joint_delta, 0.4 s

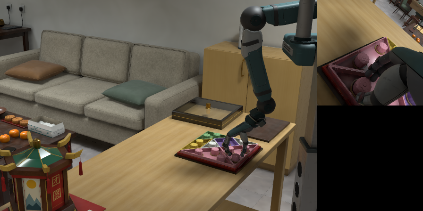R joints -93 90 109 -54 19, 14 370 45, -20 -2 -98, 21 98 -6, 35, tips 14 21 124, 21 72 125, 4 72 125. Torso joints 917. Base. Camera -1663 601 834, 94 5 -33, 6 -100 1

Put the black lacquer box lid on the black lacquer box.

R464487548465497499t501500500i500500500m500500500 B500500500
